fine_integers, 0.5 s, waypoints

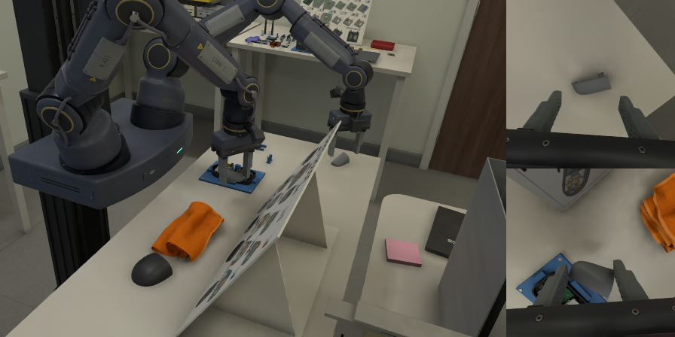R 391 -48 866, 0 0 -100, -55 -84 0, 57. L 603 262 848, 1 0 -100, 77 63 1, 73. Base. Camera 725 -910 1413, -28 83 -49, 93 36 7
39059,-4849,86563,-30107,8941,-31,5684,60258,26191,84781,13406,28345,48,7273,0,0,0

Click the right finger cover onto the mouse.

38388,1782,86243,-26570,16761,49,5546,60276,26234,84742,13405,28343,34,7273,19,-14,-5
